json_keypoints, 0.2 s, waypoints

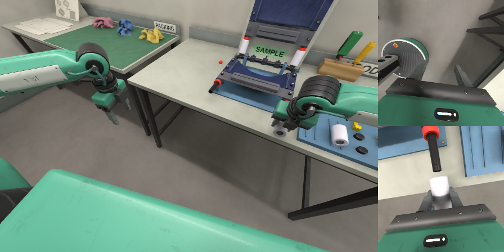R 548 -228 871, 33 -10 -94, -26 -97 1, 41. L 430 368 893, 0 0 -100, 100 -1 0, 72. Base. Head 15 51. Camera 128 20 1291, 61 16 -78, 26 -97 0
{"right": {"points": [508.5, -216.8, 983.8, 556.1, -198.6, 871.0, 540.4, -258.0, 871.5]}, "left": {"points": [429.9, 368.0, 1013.5, 475.9, 368.0, 893.5, 383.9, 368.8, 893.5]}, "base": [0.0, 0.0, 0.000], "head": [0.262, 0.885]}

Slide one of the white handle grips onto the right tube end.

{"right": {"points": [517.0, -220.0, 983.6, 563.4, -206.6, 870.8, 550.2, -256.4, 871.2]}, "left": {"points": [429.8, 368.0, 1013.5, 475.8, 368.0, 893.5, 383.8, 368.8, 893.5]}}
